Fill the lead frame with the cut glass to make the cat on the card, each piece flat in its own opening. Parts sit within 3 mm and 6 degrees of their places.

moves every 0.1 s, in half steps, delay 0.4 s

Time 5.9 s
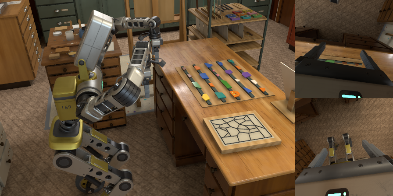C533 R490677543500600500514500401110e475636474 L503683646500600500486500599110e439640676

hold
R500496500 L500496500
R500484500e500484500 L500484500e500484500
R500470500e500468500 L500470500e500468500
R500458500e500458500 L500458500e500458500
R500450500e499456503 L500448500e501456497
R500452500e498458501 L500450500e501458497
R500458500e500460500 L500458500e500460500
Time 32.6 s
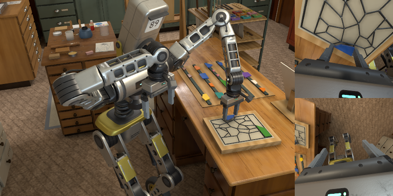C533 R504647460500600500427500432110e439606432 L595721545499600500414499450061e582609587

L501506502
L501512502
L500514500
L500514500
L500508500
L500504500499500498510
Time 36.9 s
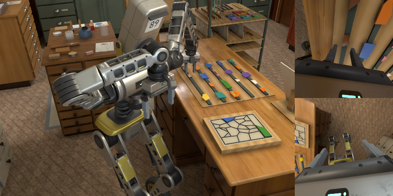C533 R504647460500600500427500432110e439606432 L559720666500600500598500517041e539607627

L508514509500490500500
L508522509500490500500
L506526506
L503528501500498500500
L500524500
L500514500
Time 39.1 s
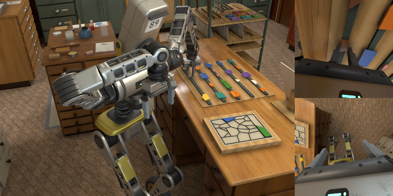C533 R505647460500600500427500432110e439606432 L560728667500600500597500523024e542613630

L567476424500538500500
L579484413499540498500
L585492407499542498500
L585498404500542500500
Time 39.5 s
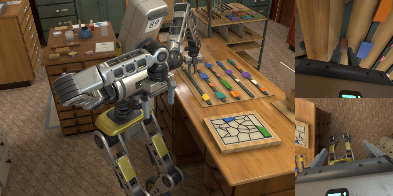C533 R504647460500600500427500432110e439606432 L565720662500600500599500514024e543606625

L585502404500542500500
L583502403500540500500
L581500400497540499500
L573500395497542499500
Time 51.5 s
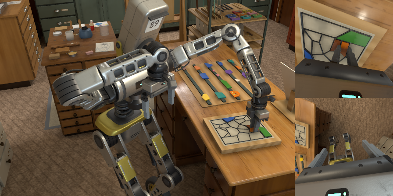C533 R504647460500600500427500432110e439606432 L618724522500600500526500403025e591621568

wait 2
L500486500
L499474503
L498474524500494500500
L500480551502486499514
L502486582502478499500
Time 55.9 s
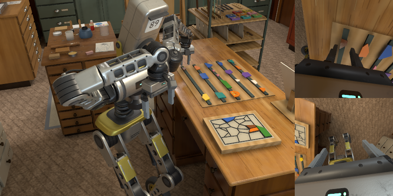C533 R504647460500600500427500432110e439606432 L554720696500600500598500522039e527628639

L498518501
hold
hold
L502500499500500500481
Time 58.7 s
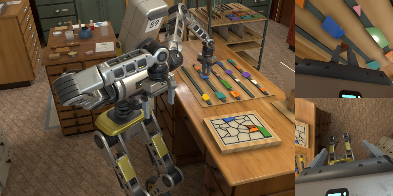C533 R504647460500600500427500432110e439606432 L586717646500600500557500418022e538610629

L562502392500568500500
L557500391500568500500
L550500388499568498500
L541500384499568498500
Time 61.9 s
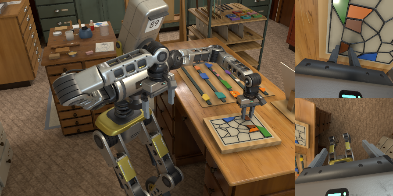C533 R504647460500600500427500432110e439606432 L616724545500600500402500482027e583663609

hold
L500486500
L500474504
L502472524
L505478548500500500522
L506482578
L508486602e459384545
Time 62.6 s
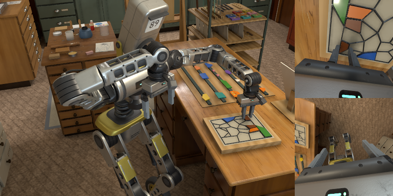C533 R505647460500600500427500432110e439606432 L616722546500600500402500482027e583662610

L504492618e449382536
L499498626500498500500e444398530
L491500628
L481500627
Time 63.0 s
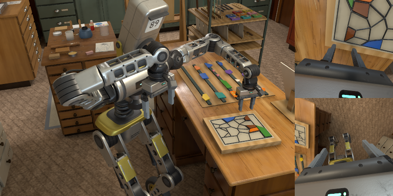C533 R504647460500600500427500432110e439606432 L617718561500600500402500482049e577643618

L471498625
L465498622
L459500621
L457502622501498502500
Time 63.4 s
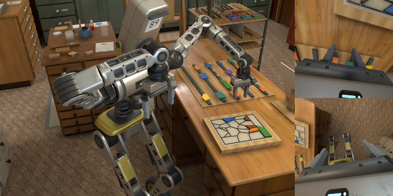C533 R505647460500600500427500432110e439606432 L615717589501600500402501481049e565624624

L455500621e441494525
L455500621
L455500621
L457500622
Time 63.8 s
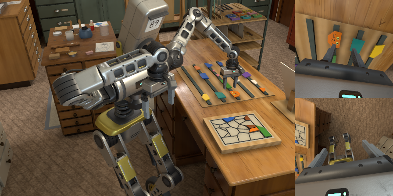C533 R504647460500600500427500432110e439606432 L606717615501600500402501481049e552616628

L456500620
L456500620
L456500623
L457500622500498500500
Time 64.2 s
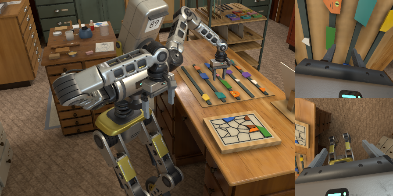C533 R504647460500600500427500432110e439606432 L596717642500600500402500480049e540618633

L457502622
L458504619
L463508607
L468510593
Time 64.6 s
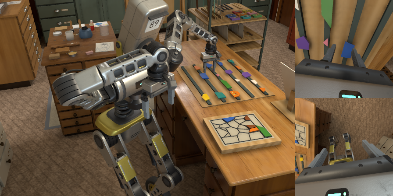C533 R504647460500600500427500432110e439606432 L587717668501600500402501480049e532625638

L477510569
L487508545
L494506522
L500502507
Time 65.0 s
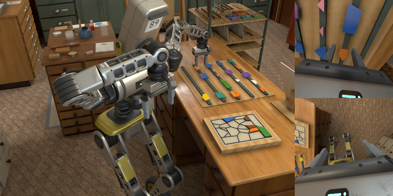C533 R504647460500600500427500432110e439606432 L578719691501600499402501479049e533638641

hold
hold
hold
L501516502501498502500
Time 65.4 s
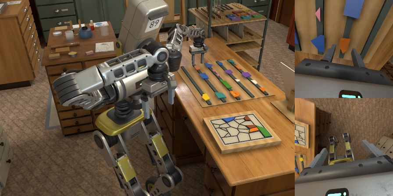C533 R504647460500600500427500432110e439606432 L576720697501600500402501480049e536643641

L500532504501496502500
L500538504
L499530503500498500500
L500516500
L500506500
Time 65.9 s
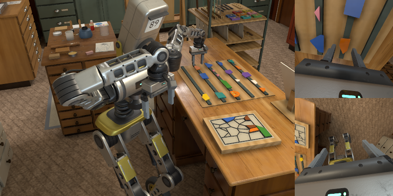C533 R504647460500600500427500432110e439606432 L576723698500600500402500478049e537646641

L500502500
hold
hold
L500500500500500500480
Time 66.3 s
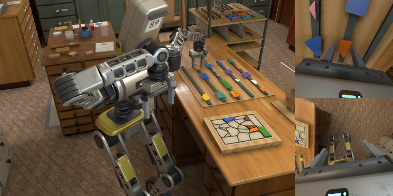C533 R504647460500600500427500432110e439606432 L576728698500600500403500477049e538649641

hold
hold
hold
L500500500500500500497
L500500500500500500497
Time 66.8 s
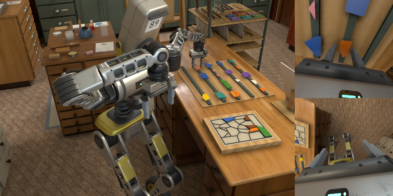C533 R504647460500600500427500432110e439606432 L576728698500600500403500477032e538649641

L500500500500500500497
L500500500500500500497
L500500500500500500497
L500496500500500500497
L500484500500500500497
L502472499500498500497
L510466490500482500497
L519466477500462500497
L528468465500438500500
L537474456499420498500
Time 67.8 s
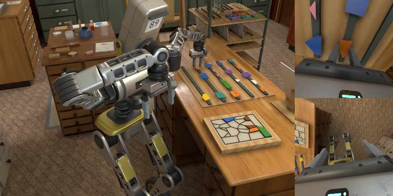C533 R505647460500600500427500432110e439606432 L576726698500600500403500477032e537647641

L543484447499412498500
L547494442500410500500
L549498441500410500500
L550500443499410498500e531472482
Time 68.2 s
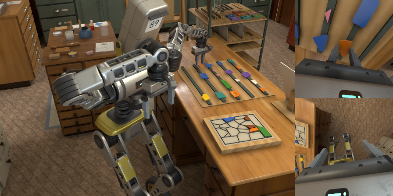C533 R504647460500600500427500432110e439606432 L581718693500600500417500445032e538637640

L547500442499410498500e533474481
L547500442500410500500e538476478
L549500441500410500500
L550500443500410500500
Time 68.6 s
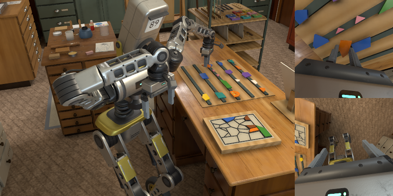C533 R505647460500600500427500432110e439606432 L591717680500600500469500405032e544629636

L547500442500412500500
L547500445499414498500
L543500450499426498500
L537500456500440500497
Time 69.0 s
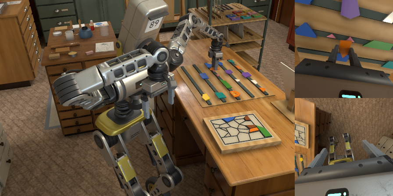C533 R505647460500600500427500432110e439606432 L602717668500600500535500406032e553624631

L527500466500462500500
L517500478500480500500
L510500490499490498497
L503500498500496500497
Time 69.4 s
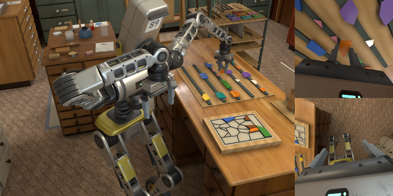C533 R504647460500600500427500432110e439606432 L612717657500600500581500441032e561621625

L500500500500500500497
hold
hold
B495500494
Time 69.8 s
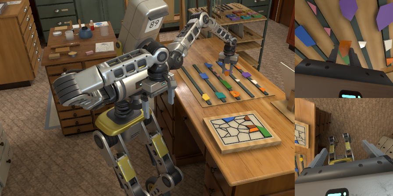C533 R505647460500600500427500432110e439606432 L615717653500600500589500454032e563621623

B486500482
B477501469
L500498500 B468501457
R498500501 B461502446
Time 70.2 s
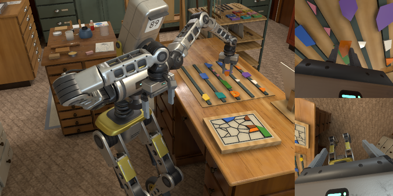C533 R504647460500600500427500432110e438606433 L615717652500600500589500454032e563621623

B454502438
L500500500 B449503431
R498498501 B446504426
B445504424
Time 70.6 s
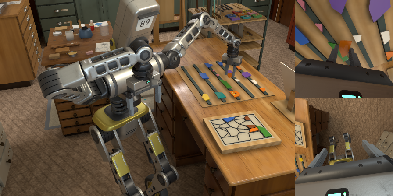C533 R485647467500600500419500442110e417606448 L620717644500600500582500443032e565621622

L500500500 B445504424
B446504426
B449503431
B454503438
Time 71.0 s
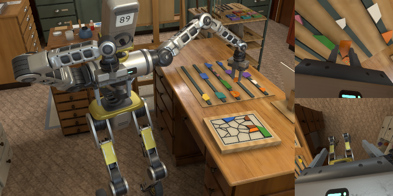C533 R455647485500600500408500461110e384606481 L625717628500600500568500426032e567621618

B461502446
B468502456
L500502500 B477501468
L501500502 B486500480
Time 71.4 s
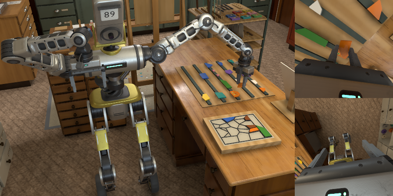C533 R431647508500600500402500481110e361606519 L627717612500600500551500414032e568621615

R502502496 B495500491
R502502496 L500500500 B499500489
B501500475
L499500498 B500500458
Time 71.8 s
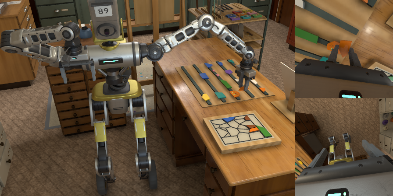C533 R421647521500600500400500491110e352606539 L627717604500600500542500409032e568621613

B500500445
R498500501 L499500498 B499499436
L499500498 B500499432
B500500434
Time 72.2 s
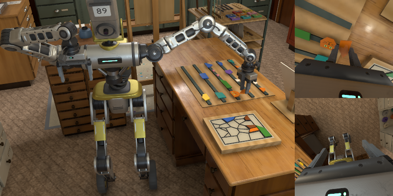C533 R415647522500600500400500498110e348606546 L626717591500600500535500406032e568621604

B500501440
B499500450
L501500502 B500500464
B500500480
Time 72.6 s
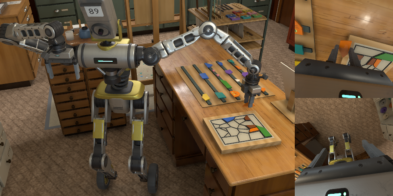C533 R400647530500600500402500518110e339606566 L620717555500600500516500401032e566621580

L503500501
R502500499 L502500503
hold
L500500500
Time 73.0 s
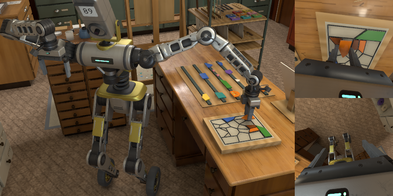C533 R392647536500600500404500529110e335606579 L614717535500600500504500400032e563621566

hold
hold
hold
L499510498
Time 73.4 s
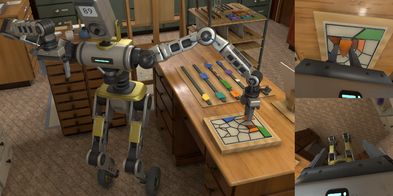C533 R392647536500600500404500529110e336606579 L614717536500600500504500400032e563621566

L499520498
L501520497
L501512497
L499506498
hold
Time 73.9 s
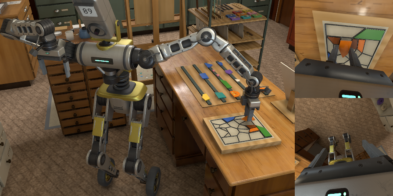C533 R392647536500600500404500529110e336606579 L614719536500600500504500400032e563622566

hold
hold
hold
hold
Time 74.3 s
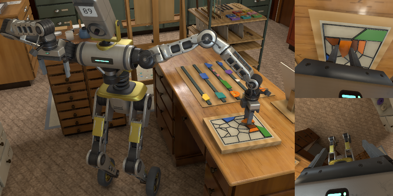C533 R392647536500600500404500529110e336606579 L614721535500600500504500400032e564623565

hold
L500504500
L498510501500502500500
L498514501
L500512500
hold
L500502500500500500510
L500500500500500500506
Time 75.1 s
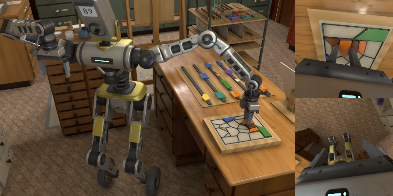C533 R392647536500600500404500529110e336606579 L614723536500600500503500400032e564624565

hold
hold
hold
hold
